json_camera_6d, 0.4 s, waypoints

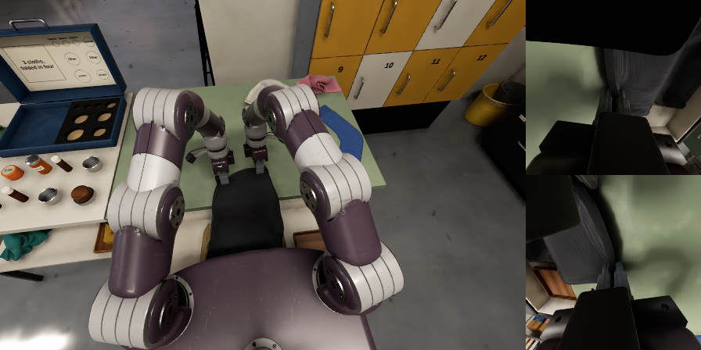R -13 -23 867, 5 70 72, -23 -69 69, 10. L -137 14 844, 5 69 72, 17 70 -69, 11. Base. Head -8 58. Camera 867, 0 -53 -85
{"right": {"position": [-0.013, -0.023, 0.867], "rotation": [-0.971, 0.203, -0.124, -0.231, -0.689, 0.687], "gripper": 0.010}, "left": {"position": [-0.137, 0.014, 0.844], "rotation": [0.985, -0.153, 0.084, 0.169, 0.703, -0.691], "gripper": 0.011}, "base": [0.000, 0.000, 0.000], "head": [-0.141, 1.011]}

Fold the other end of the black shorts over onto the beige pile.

{"right": {"position": [-0.012, -0.020, 0.869], "rotation": [-0.971, 0.202, -0.126, -0.232, -0.688, 0.688], "gripper": 0.005}, "left": {"position": [-0.137, 0.016, 0.846], "rotation": [0.984, -0.150, 0.091, 0.171, 0.702, -0.691], "gripper": 0.006}, "base": [0.000, 0.000, 0.000], "head": [-0.142, 1.012]}
